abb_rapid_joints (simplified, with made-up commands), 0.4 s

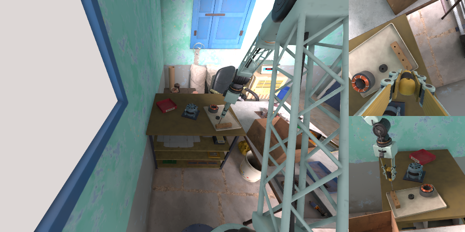R joints 14 43 99 6 31 -79, 845 -189 186, 12 2 -99, -86 50 -9, 29. Torso joints 199. Base. Camera 64 211 837, 75 1 -66, 1 -100 0
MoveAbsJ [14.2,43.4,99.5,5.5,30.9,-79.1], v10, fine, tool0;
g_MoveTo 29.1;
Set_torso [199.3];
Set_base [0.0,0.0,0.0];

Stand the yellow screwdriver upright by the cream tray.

MoveAbsJ [14.2,43.9,99.7,5.6,30.1,-78.7], v30, fine, tool0;
g_MoveTo 0.2;
Set_base [0.1,-0.1,0.0];
